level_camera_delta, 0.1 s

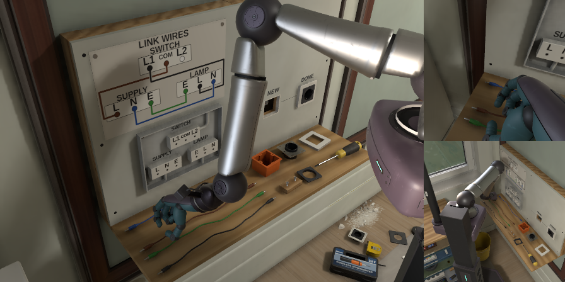R -121 738 658, -40 87 -30, -61 0 79, 13, tips 17 26 106, 18 65 107, 6 43 73, -10 41 66, -21 39 59. Base. Camera 802, 0 57 82, 100 0 0

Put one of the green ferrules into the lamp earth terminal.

R500500501500500500498t501502500i500499500m500500500r500500500l500500501 B500500500
